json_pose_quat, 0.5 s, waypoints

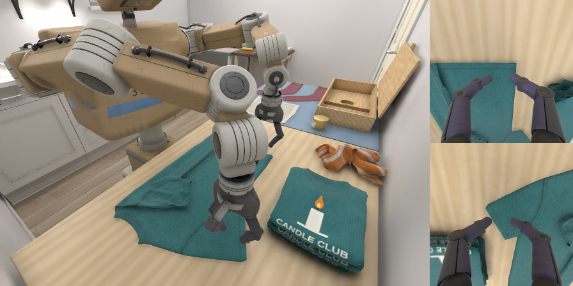R 541 -219 67, 0 0 -100, -100 0 0, 33, tips 0 -26 146, 0 24 146. L 458 143 65, -1 1 -100, 100 0 -1, 33, tips 0 25 146, 0 -24 146. Base. Camera 651 -436 468, -48 67 -57, 82 57 -1
{"right": {"position": [0.541, -0.219, 0.067], "rotation": [0.001, -0.707, 0.707, -0.001], "gripper": 0.033, "thumb": [0.000, -0.026, 0.146], "index": [0.000, 0.024, 0.146]}, "left": {"position": [0.458, 0.143, 0.065], "rotation": [0.004, -0.708, -0.706, 0.000], "gripper": 0.033, "thumb": [0.000, 0.025, 0.146], "index": [0.000, -0.024, 0.146]}, "base": [0.000, 0.000, 0.000]}

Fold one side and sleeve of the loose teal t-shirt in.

{"right": {"position": [0.547, -0.221, 0.018], "rotation": [0.001, -0.708, 0.706, -0.001], "gripper": 0.034, "thumb": [0.000, -0.026, 0.147]}, "left": {"position": [0.459, 0.144, 0.017], "rotation": [0.003, -0.708, -0.706, 0.000], "index": [0.000, -0.025, 0.146]}}
